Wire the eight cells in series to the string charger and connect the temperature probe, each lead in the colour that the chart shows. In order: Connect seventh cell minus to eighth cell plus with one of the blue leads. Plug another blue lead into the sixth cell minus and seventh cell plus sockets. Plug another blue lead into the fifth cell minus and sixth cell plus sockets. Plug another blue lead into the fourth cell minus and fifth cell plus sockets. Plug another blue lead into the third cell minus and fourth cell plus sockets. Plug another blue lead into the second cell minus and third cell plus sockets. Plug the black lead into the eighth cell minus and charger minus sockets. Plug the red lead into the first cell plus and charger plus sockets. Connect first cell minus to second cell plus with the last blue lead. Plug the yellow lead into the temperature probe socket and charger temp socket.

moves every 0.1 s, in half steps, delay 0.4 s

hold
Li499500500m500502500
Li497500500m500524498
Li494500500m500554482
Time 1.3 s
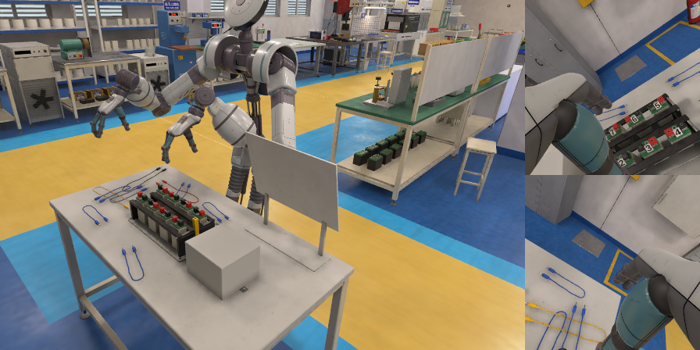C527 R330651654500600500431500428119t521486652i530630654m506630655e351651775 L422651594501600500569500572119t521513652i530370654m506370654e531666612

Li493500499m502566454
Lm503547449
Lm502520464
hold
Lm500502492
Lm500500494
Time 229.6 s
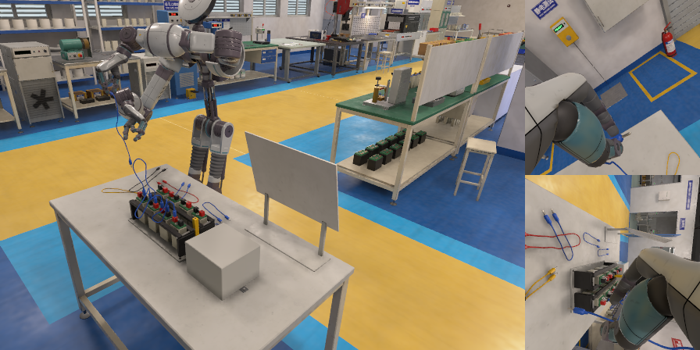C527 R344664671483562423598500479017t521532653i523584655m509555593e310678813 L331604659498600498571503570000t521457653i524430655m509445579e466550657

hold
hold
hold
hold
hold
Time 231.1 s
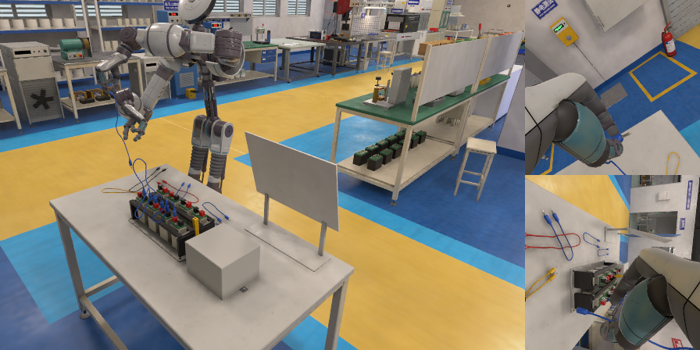C527 R344664671483562423598500479017t521532653i523584655m509555593e310678813 L331604659498600498571503570000t521457653i524430655m509445579e466550657

hold
hold
hold
hold
hold
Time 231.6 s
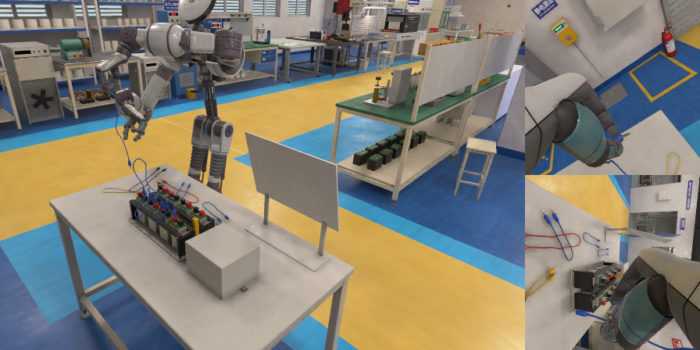C527 R344664671483562423598500479017t521532653i523584655m509555593e310678813 L331604659498600498571503570000t521457653i524430655m509445579e466550657

hold
hold
hold
hold
hold
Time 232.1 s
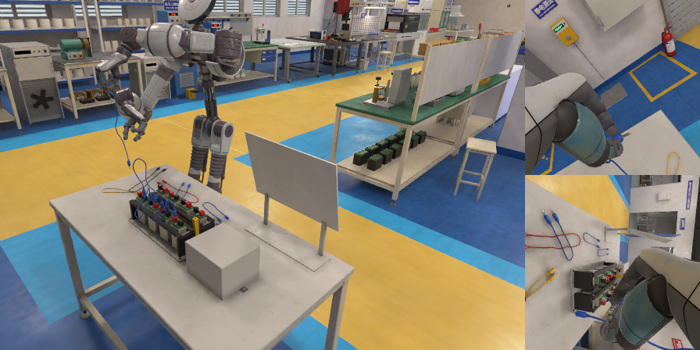C527 R344664671483562423598500479017t521532653i523584655m509555593e310678813 L331604659498600498571503570000t521457653i524430655m509445579e466550657

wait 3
R504510490504504499500
R510522479509510497500
R519540461513520496500
R525554445517528497500 L500502498
R526560439521530495500e538502439
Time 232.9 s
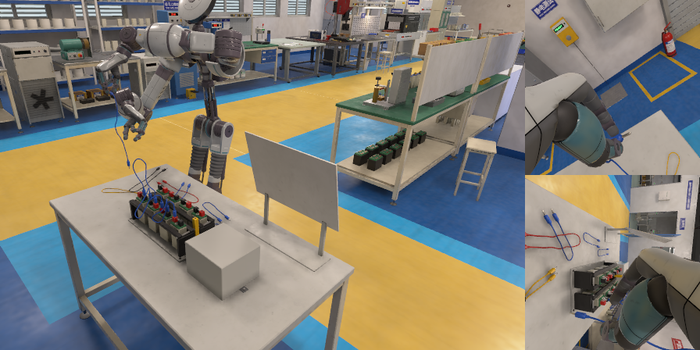C527 R344664671483562423598500479017t521532653i523584655m509555593e310678813 L331604659498600498571503570000t521457653i524430655m509445579e466550657

R524558439521530495500e508484440
R509548447514524498500e484472449
R499538457508514499500e474470463
R488528464504506499500e466468474
R483520469e475476482
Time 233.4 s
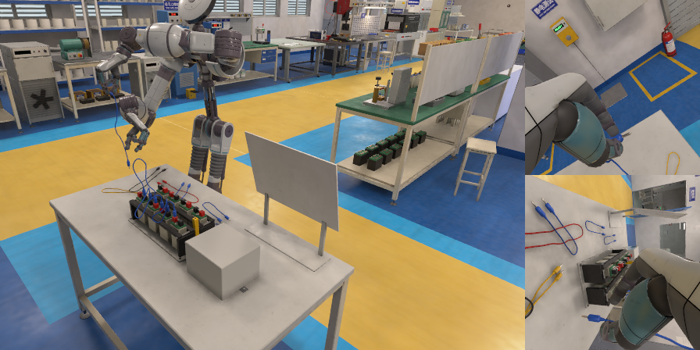C527 R348676661473572436592501462017t521532653i523584655m509555593e319680803 L331605659498600498571503570000t521457653i524430655m509445579e465550657

R484514477e488488488
R490510484e497496493
hold
hold
hold
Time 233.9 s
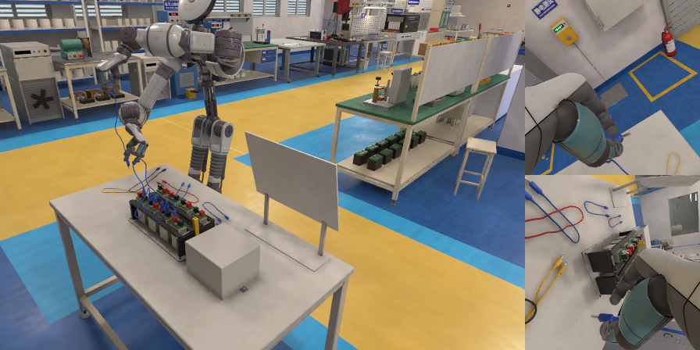C527 R347686650466577446587504451017t521532653i523584655m509555593e313672793 L330604659498600498571503570000t521457653i524430655m509445579e466550657

hold
hold
hold
hold
hold
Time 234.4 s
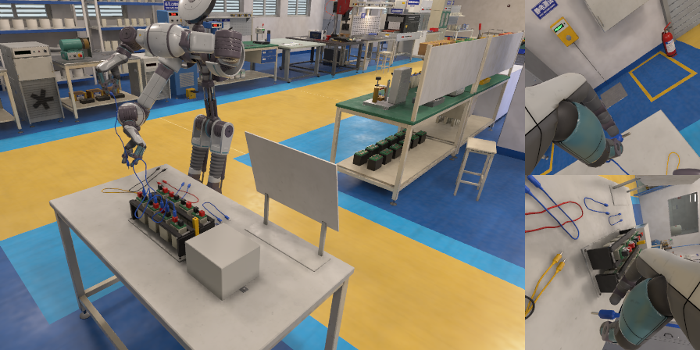C527 R346687648467577446587503451017t521532653i523584655m509555593e313672792 L331605659498600498571503570000t521457653i524430655m509445579e466550657

hold
R495500503t500502500i500499500
R493500505t500504500i500496500
Rt500505500 Lt502486495
Ri500496500
R500500500t500503500i500496500
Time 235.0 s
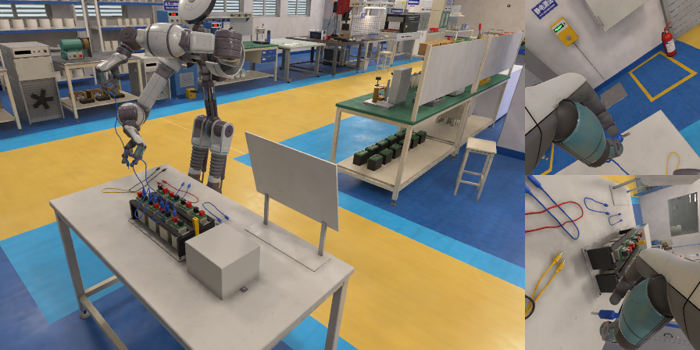C527 R346687648467577446587503451017t521532653i523584655m509555593e313672792 L331605659498600498571503570000t521457653i524430655m509445579e466550657

Rt500503500i500496500
Rt500503500i500496500
Rt500503500i500495500
Rt500503500i501495500
Rt500503500i501495500
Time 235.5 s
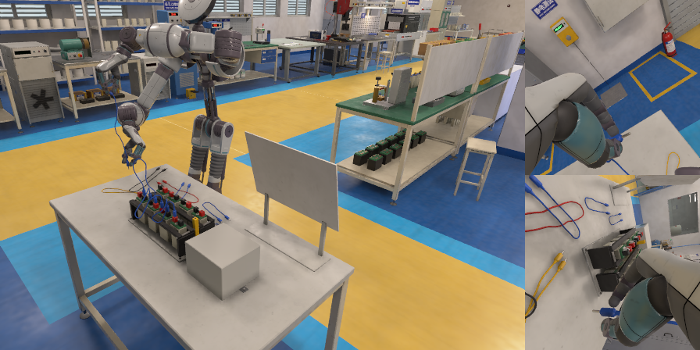C527 R345687649467577446587503451008t521538653i523579655m509555593e312672793 L331605659498600498571503570000t520457653i524430655m509445579e466550657

Rt500504500i501495500
Rt500499500i500499500
Rt500504499i500495498m500500498
Rt501509497i501491496m500499496
Rt502513496i502489496
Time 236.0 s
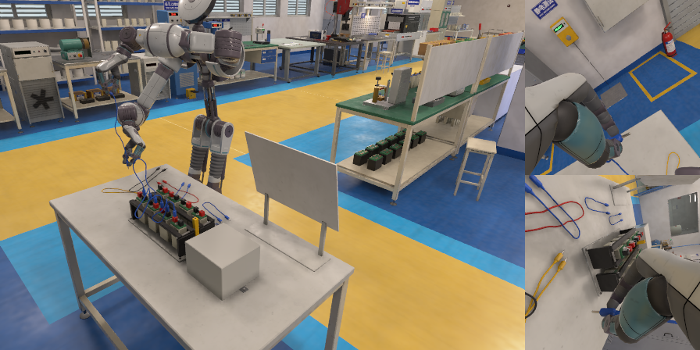C527 R345687649467577446587503451001t521542653i524573655m509555593e312672793 L331605659498600498571503570000t520457653i524430655m509445579e466550657

Rm500500496
Ri502489497m500500496
Rm500500496
Rm500500496
Rm500500496
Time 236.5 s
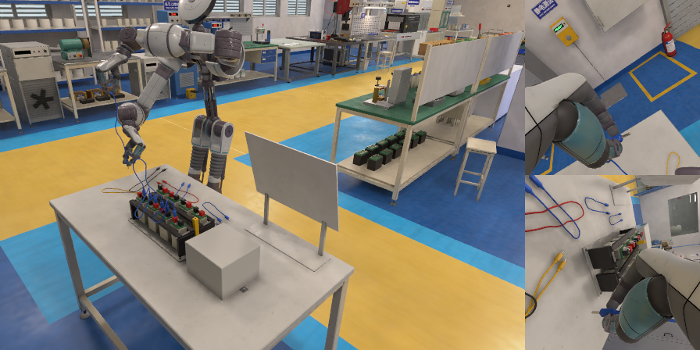C527 R345687649467577446587503451000t521543653i524570654m509554589e312672793 L331605659498600498571503570000t520457653i524430655m509445579e466550657

hold
Rm500500496
hold
R499496504 L503502496498506502500
R497492508498498500500m500502498 L508506491496512501500
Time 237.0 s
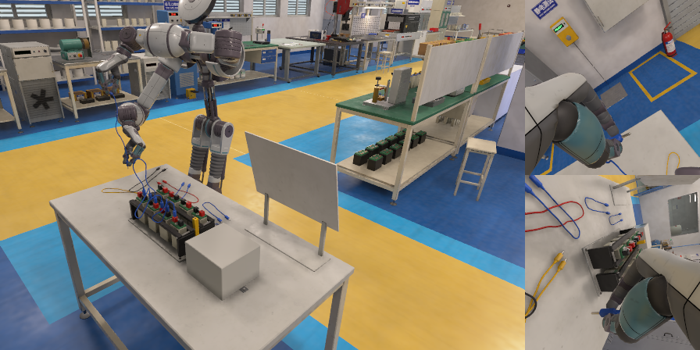C527 R345687649467577446587503451000t521543653i525570655m509554583e312672793 L331605659498600498571503570000t520457653i524430655m509445579e466550657

R493486515498494500500 L515512484493520503500
R490480521500492498500 L520516479491528503500
R490474525500490498500 L523520473491534505500e554524503
R490472525498490498500 L523522471491538505500e556524505
R488474526498490498500 L525524470491538505500
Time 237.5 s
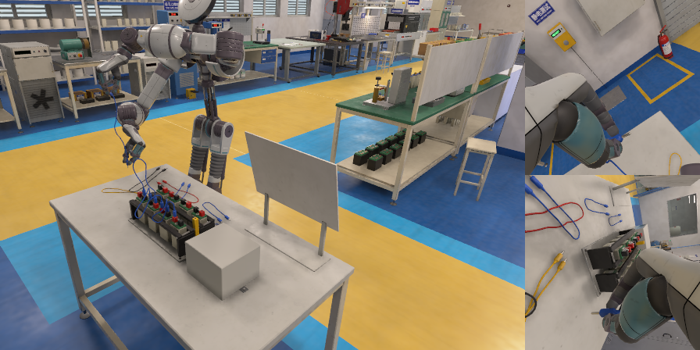C527 R345686650467577445588503452000t521543653i525570655m509555579e312672793 L331605658497600496575505566000t520457653i524430655m509445579e467551657

R488472526500490498500 L525522470489538504500
R490474527500490498500 L525522470489538504500t504487497
R490472525500490500500 L525524472489538504500
R490472525500492500500 L525524472491538507500
R490468523498492498500 L523524473489538506500e537522508
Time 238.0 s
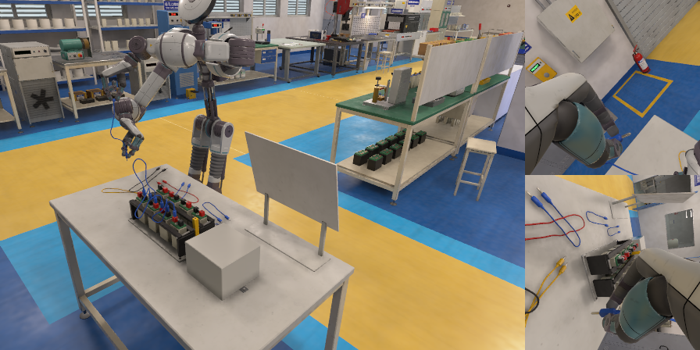C527 R343680655473577442591501459000t521543653i525570655m509556578e305669798 L337610652492599489590511541000t520457653i524430655m509445579e480558658

R493466519498494498500 L522528475489538506500e533520508
R493462515498494498500 L524532480487536506500
R496462512500494498500 L524534480487536508500
R498462512500496498500 L523532482485536508500
R500460512498496498500 L521534481485536508500
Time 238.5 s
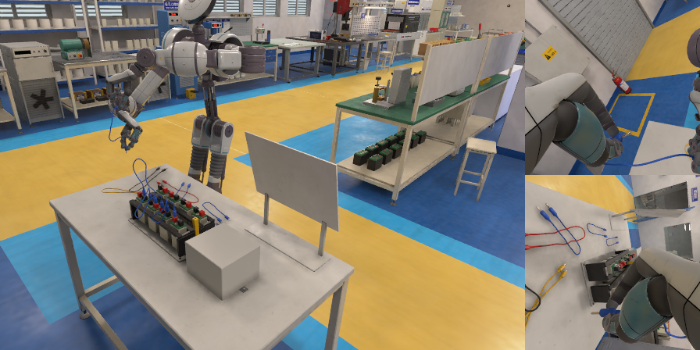C527 R340671663479576439594500467000t521543653i525570655m509556578e299666802 L343617643483597482598518503000t521457653i524430655m509445579e491565660

R500460512498496498500 L522534479485536508500
R498460512498496498500 L521534481487538506500
R498460512500496498500 L521534481485538506500
R498460510501496496500 L521536481485536508500
R501456508499496496500e495490491 L521538483485536508500e506532503
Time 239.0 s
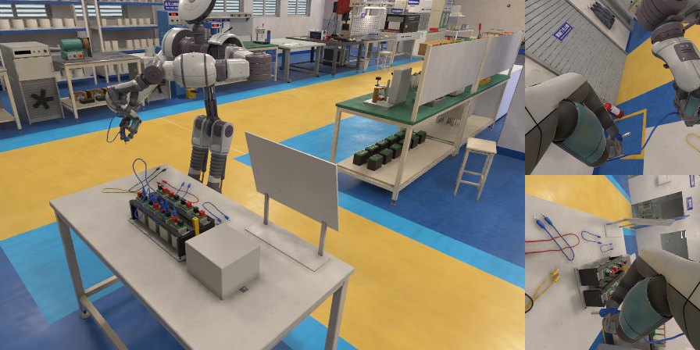C527 R340661666483576437596498471000t521543653i525570655m509556578e294663803 L349625638470593477592522469000t521457653i524430655m509445579e499573662

R503454505 L520540487483536507500e502528502
R508450499498502498500 L517540493481536507500
R511448494498504498500 L517544497481534505500
R511448492498504498500 L514546498481534505500
R512446490498504498500 L514546498481534507500
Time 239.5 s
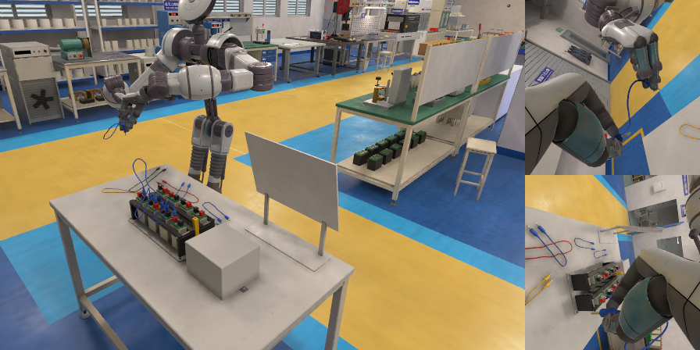C527 R340650669487576436597495474000t521543653i525570655m509556578e291659802 L354635634456587477575521437000t521457653i524430655m509445579e501583663

R514446490499504496500 L514546498481534507500
R513444492497504495500 L514546498479532507500e494516499
R514446490496504497500 L512546500481532505500
R520444479496508497500t503511497 L508546511483526503500
R528442464498514498500 L500546524487520504500
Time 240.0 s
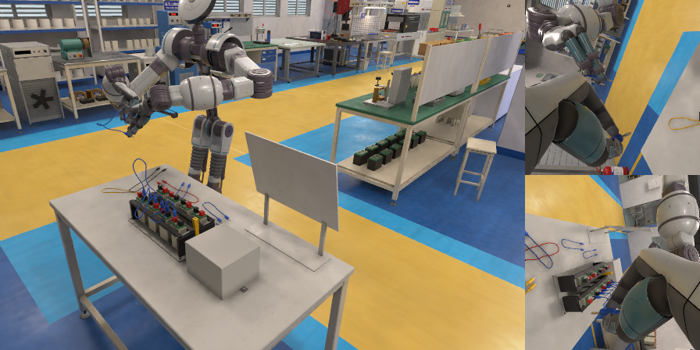C527 R343636667486575435596493471000t521543653i525570655m509556578e291655795 L357646633444580478550512414000t521457653i524430655m509445579e501591663

R539442450498520498500 L493548539
R544446444496522497500 L488546547498504500500
R536458453496518497500e520470442 L489534541
R521472469498512500500e495462467 L491520527t502490497i502509497
R508486487498506500500e488472488 Lt500497499i500503499
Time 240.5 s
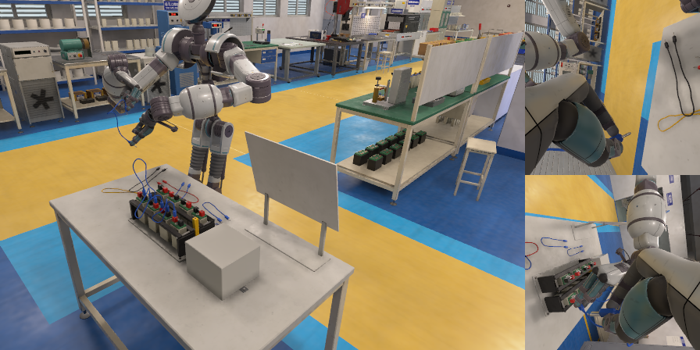C527 R348621661483574435593489464000t522543653i525570655m509556578e292650784 L359658637435574481528500404000t521457653i524430655m509445579e500596663

L497502506t500501500i499500500
Li499500500
R500500500 Lt500501500i500499500
hold
Lt500503500i499496500m500500501
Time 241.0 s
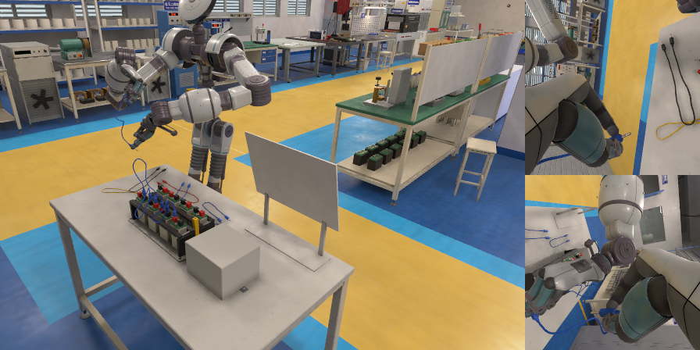C527 R354613652476574437587488453000t522543653i525570655m509556578e295642772 L357664644435574481528500404000t521458653i524429655m509445579e499599664

Lt500505500i499493500m500500502
Lt500503500m500501509
Lt501501500m500501506
Lm500503506
Lm500502505
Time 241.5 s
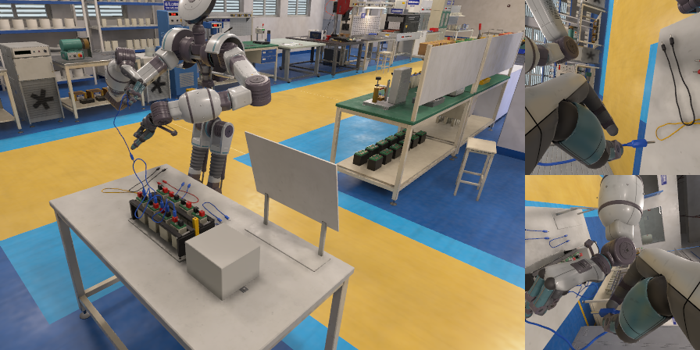C527 R354613652477574436588488453000t522543653i525570655m509556578e295642772 L357664644436574481528500404004t521460653i524427655m509444579e499599664

hold
hold
Lt500501500i500499500m500499502
L506498501499500504500t500504500i500496500
L512494504497500508500t500506500i499494500m500499502
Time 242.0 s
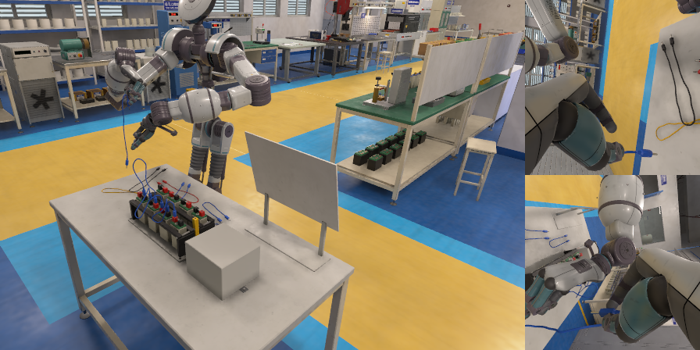C527 R354613652477574436588488453000t522543653i525570655m509556578e295642772 L357664644436574481528500404007t521462653i523422655m509448589e499599664

L523488506495500515500m500499502
L533482509494500521500
L547482512495500519500e562490529
L550482514496502513500
L542486513
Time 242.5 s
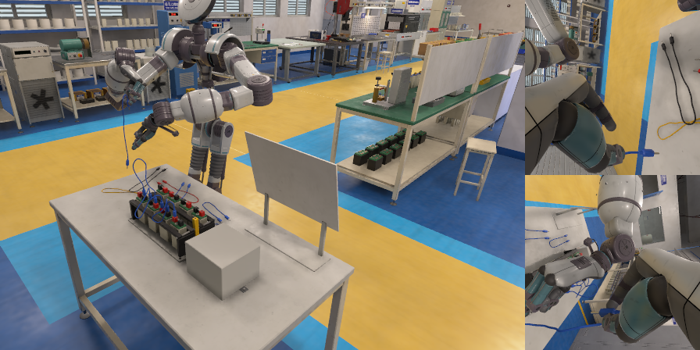C527 R354614652477574436588487453000t522543653i525570655m509556578e294642772 L358663644433571480528500404014t521467653i523417655m509447592e501599665

L529492509500500502500
L512496504
L504500501
hold
L500500500
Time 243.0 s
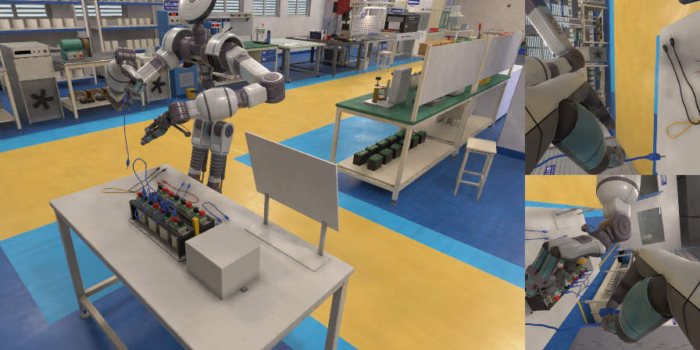C527 R354613652477574436588487453000t522543653i525570655m509556578e295642772 L369658648425562478527499404017t521468653i523416655m509446593e515597671

hold
hold
L500498502
hold
hold
L502500500
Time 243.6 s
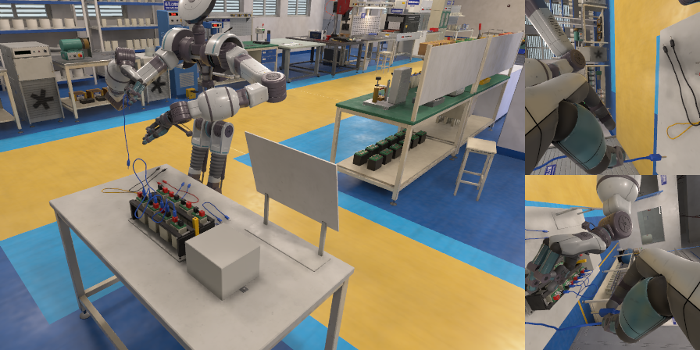C527 R354613652477574436588488453000t522543653i525570655m509556578e295642772 L370658648425562478528500404017t521468653i523416655m509446593e517596672

hold
hold
hold
hold
L492512499500496500500
L482528497500490500500
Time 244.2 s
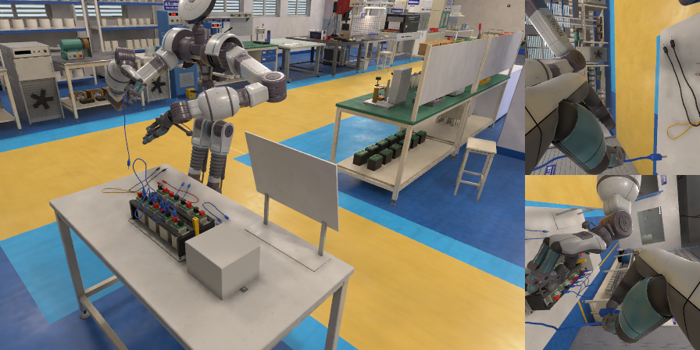C527 R354613652477574436588488453000t522543653i525570655m509556578e295642772 L370658648425562478528500404017t521468653i523416655m509446593e517596672

L469552493498480498500
L459568489499472496500
L453576490499468496500e464518484
L451574488499470496500e459512481
L456556485496478497500
L461538481498486500500
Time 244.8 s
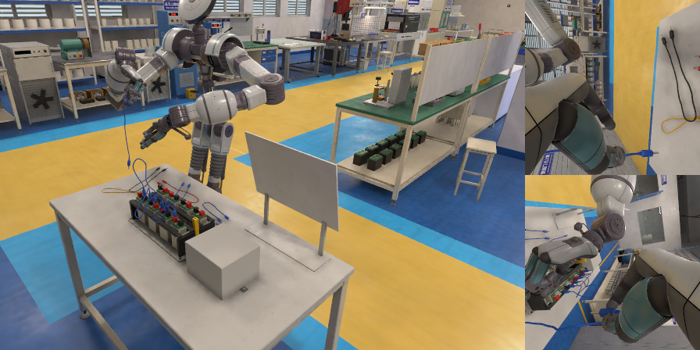C527 R354613652477574436588488453000t522543653i525570655m509556578e295642772 L365666647428563471537499407017t521468653i523416655m509446593e515599671

L467524480
L469516481
L477508482498498500500
L484506489
hold
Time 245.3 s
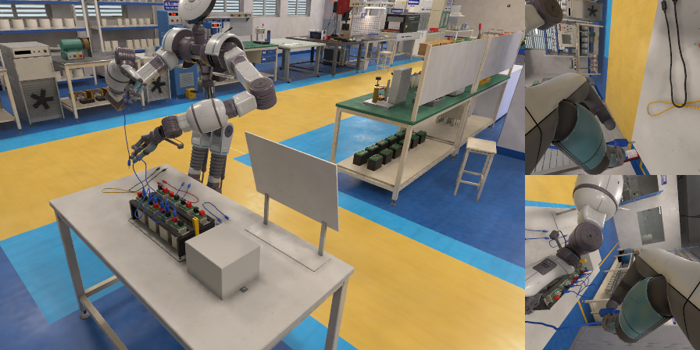C527 R354613652477574436588488453000t522543653i525570655m509556578e295642772 L354681642437564457554497416017t521468653i523416655m509446593e505603667

hold
hold
hold
hold
hold
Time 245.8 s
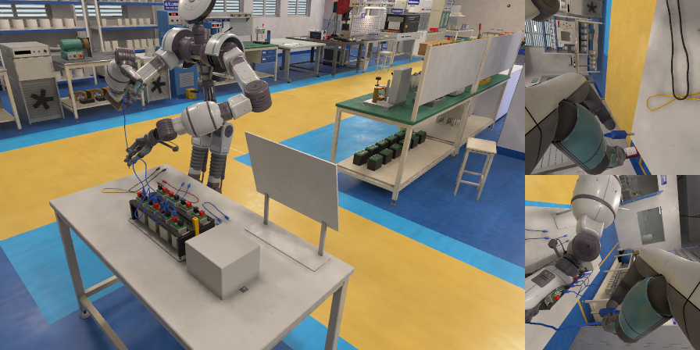C527 R354613652477574436588488453000t522543653i525570655m509556578e295642772 L350682639437564456555497416017t521468653i523416655m509446593e499606665

hold
hold
L500500500
hold
hold
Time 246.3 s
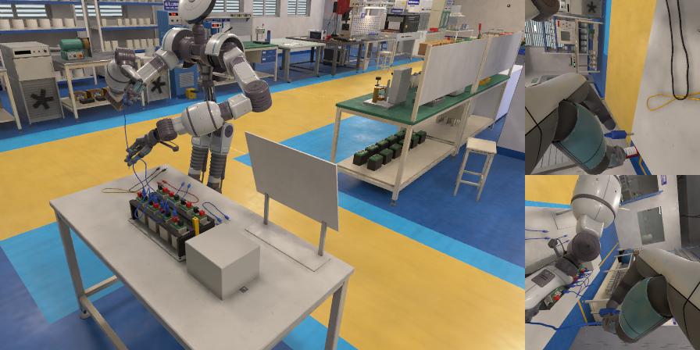C527 R354613652477574436588488453000t522543653i525570655m509556578e295642772 L350682639437564456555497416017t521468653i523416655m509446593e499606665

hold
hold
hold
hold
hold
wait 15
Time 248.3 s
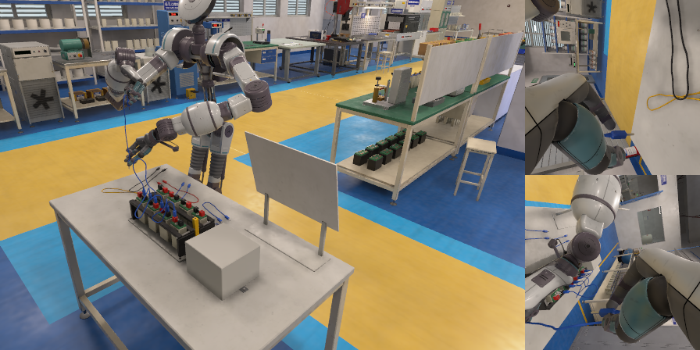C527 R354613652477574436588488453000t522543653i525570655m509556578e295642772 L350682639437564456555497416017t521468653i523416655m509446593e499606665

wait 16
L501504504t500497500i500503500
L503506507t500495499i501505499m500500499
Lt500498500i500503500m500499500
Lt500496500i501505500
Li501505500
L500500500t500496500i501506500
Lt500496500i501505500
Lt500496500i500505500
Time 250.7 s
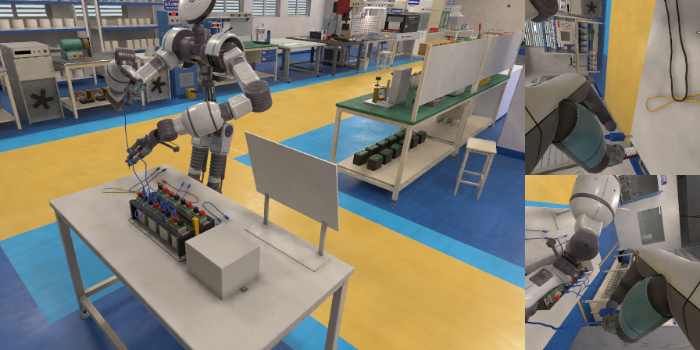C527 R354614652477574436588488453000t522543653i525570655m509556578e295642772 L350683640437564456555497416012t521465653i523419655m509446593e500606666

Lt500496500i501506500
Lt499496500i500505500
Lt500498499i500503499
Lt501493498i501507497m500501497
Lt502488496i502511495m500501496
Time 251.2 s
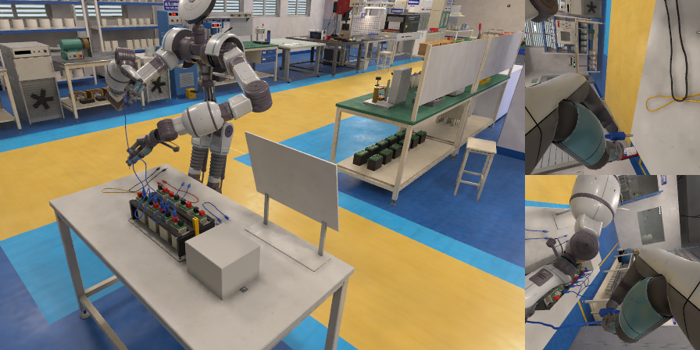C527 R354613652477574436588488453000t522543653i525570655m509556578e295642772 L350683640437564456555497416003t522460653i524427655m509445593e500606666

Lt502487496i502511496m500501496
Lt502487496m500500496
Li502511497m500500496
Lm500500496
Lm500500496
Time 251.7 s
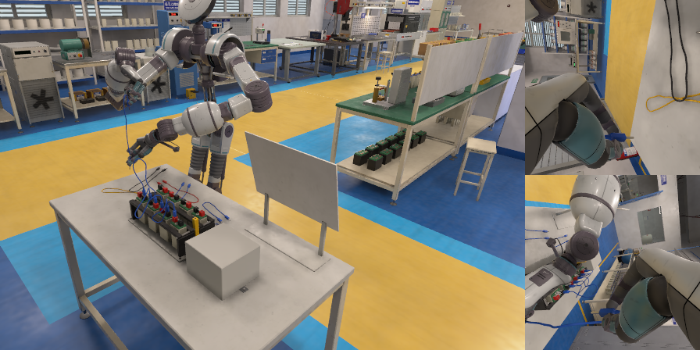C527 R354613652477574436588488453000t522543653i525570655m509556578e295642772 L350683640437564456555497416000t521458653i524430654m509446591e500606666

hold
Lt503488497m500500496
hold
hold
Lm500499498
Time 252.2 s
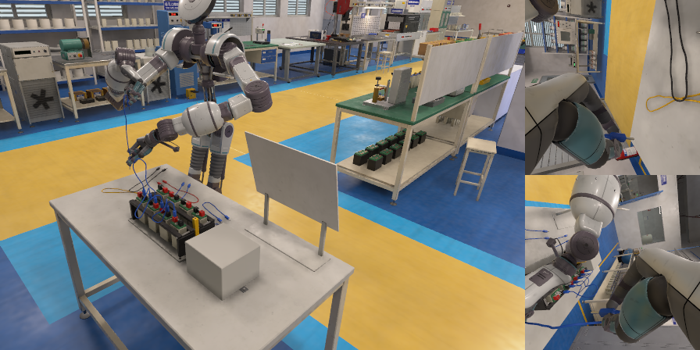C527 R354613652477574436588488453000t522543653i525570655m509556578e295642772 L350683640437564456555497416000t521457653i525430655m509446584e500606666

hold
Lt503489497i501510496
Lt501495499i500505499
Lt500501500i500499500m500501501
hold
hold
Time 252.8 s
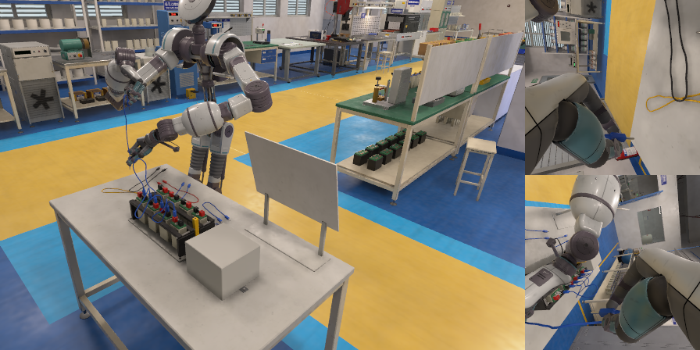C527 R354613652477574436588488453000t522543653i525570655m509556578e295642772 L350683640437564456555497416000t521457653i525430655m509445579e500606666

Lt500501500i500499500
Lt500502500i500498500
Lt500506500i499493500m500500502
Lt501508500i499490500
Lt501508500i498490500m500500508
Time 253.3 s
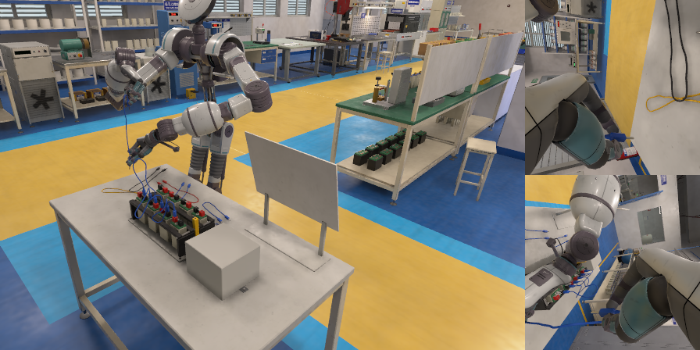C527 R354613652477574436588488453000t522543653i525570655m509556578e295642772 L350683640437564456555497416001t520459653i525428655m509446580e500606666

Lt501504500m500500506
Lm500500507
Lm500500506
Lm500500503
Lm499499502
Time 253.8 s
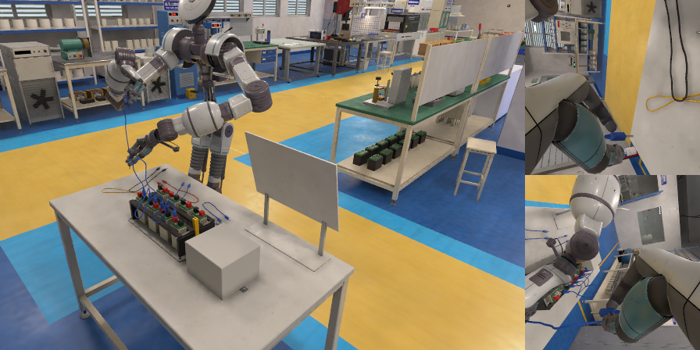C527 R354613652477574436588488453000t522543653i525570655m509556578e295642772 L350683640437564456555497416014t521467653i524419655m509446583e500606666

hold
Lm500500501
Lm500500501
hold
hold
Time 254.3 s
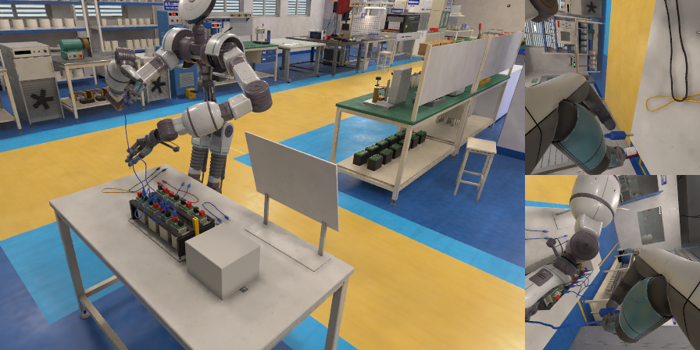C527 R354613652477574436588488453000t522543653i525570655m509556578e295642772 L350683640437564456555497416017t521468653i523416655m509446591e500606666

hold
hold
hold
hold
hold
hold
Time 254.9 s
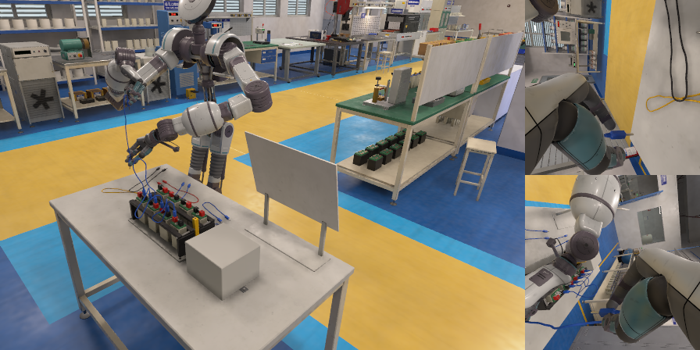C527 R354613652477574436588488453000t522543653i525570655m509556578e295642772 L350683640437564456555497416017t521468653i523416655m508446593e500606666

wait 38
L505500505
L509500508
L507500507
hold
hold
hold
hold
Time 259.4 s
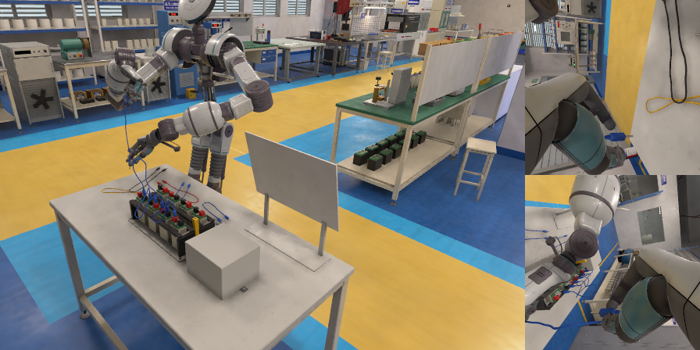C527 R354613652477574436588487453000t522543653i525570655m509556578e295642772 L351683641437564456555497416017t521468653i523416655m508446593e501606666

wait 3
Lt500498500i500503500
Lt500495500i501506500
Li501506500
Lt500496500i501507500
Lt500496500i501506500
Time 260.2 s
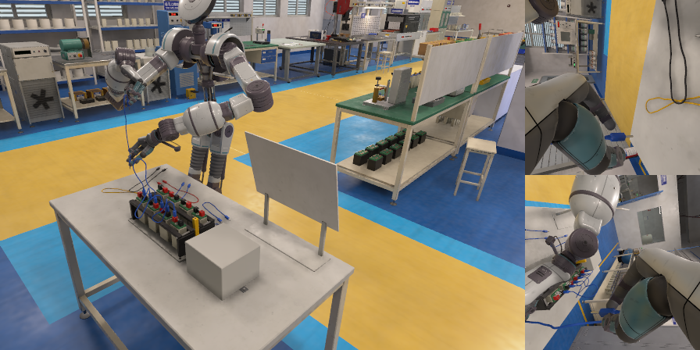C527 R354613652477574436588488453000t522543653i525570655m509556578e295642772 L351683641437564456555497416017t521468653i523416655m508446593e501606666

Lt500496500i501506500
Lt500496500i501506500
Rt503510497i501488495 Lt500496500i500506500
Lt500496500i500506500
Lt500498499i500504498
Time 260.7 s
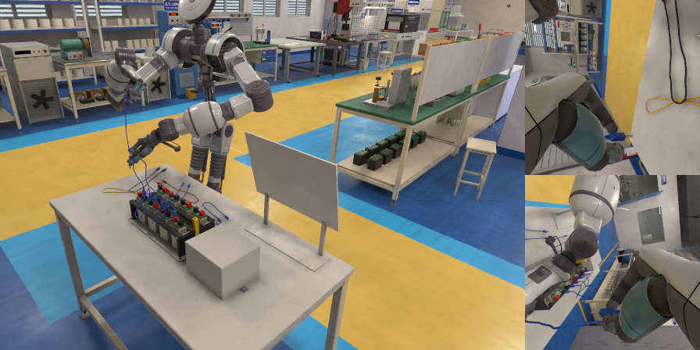C527 R354613652477574436588488453000t522543653i525570655m509556578e295642772 L351683641437564456555497416007t522463653i524425655m508446593e501606666

Lt501493498i502508497m500500497
Lt501487496i502512495m500501496
Lt502486496
Lt502486496i502513496m500500496
Lm500500496
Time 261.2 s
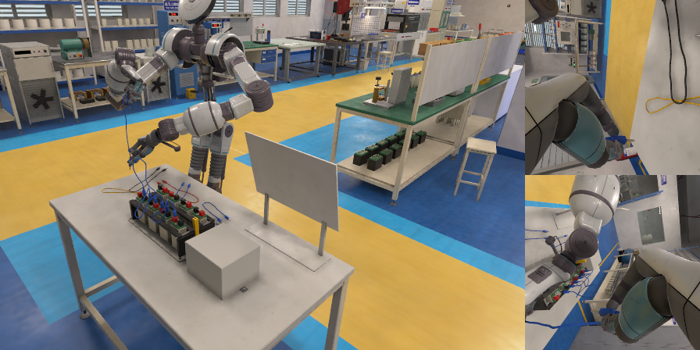C527 R354613652477574436588488453000t523542653i524570654m509556578e295642772 L351683641437564456555497416001t521460653i524431655m508446593e501606666

Lm500500496
Lm500500496
hold
Lm501500496
Lt502490498i501509497m500500498
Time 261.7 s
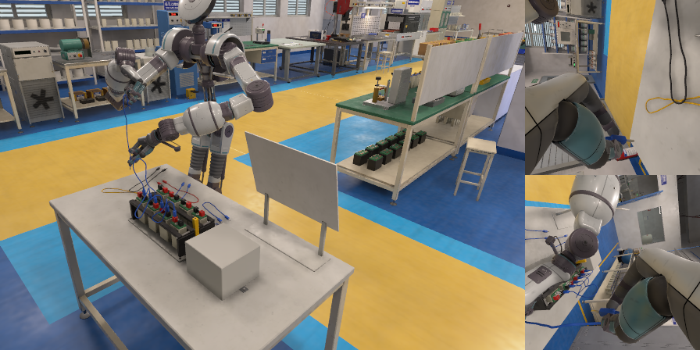C527 R354613652477574436588488453000t523542653i524570654m509556578e295642772 L351683641437564456555497416000t521459653i525432655m508446586e501606666

Lt501497499i501503499m500500501
Lt500501500i500499500
Rt501512497i502489497
Lt500501500i500499500
hold
